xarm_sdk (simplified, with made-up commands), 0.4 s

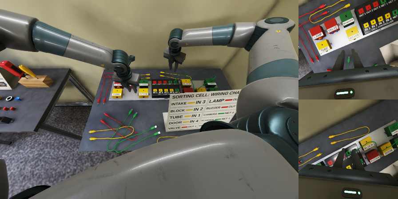R 615 -384 966, 16 -23 -96, -81 -59 1, 28. L 517 -49 972, 16 -11 -98, -54 -84 0, 28. Base. Head -19 58. Camera 121 -24 1486, 49 -17 -85, -33 -95 0
right.set_servo_cartesian([615.3, -383.9, 965.8, 179.5, -16.3, -54.0])
right.set_gripper_position(188)
left.set_servo_cartesian([517.2, -49.1, 971.7, 179.7, -11.3, -32.8])
left.set_gripper_position(186)
base.move(0.0, 0.0, 0.0)
head.move(-19.0, 58.4)

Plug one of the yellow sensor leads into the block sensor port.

right.set_servo_cartesian([654.5, -376.3, 955.3, 179.8, -7.2, -70.2])
left.set_servo_cartesian([517.0, -49.2, 971.8, 179.7, -11.3, -32.8])
base.move(0.0, -0.1, 0.0)
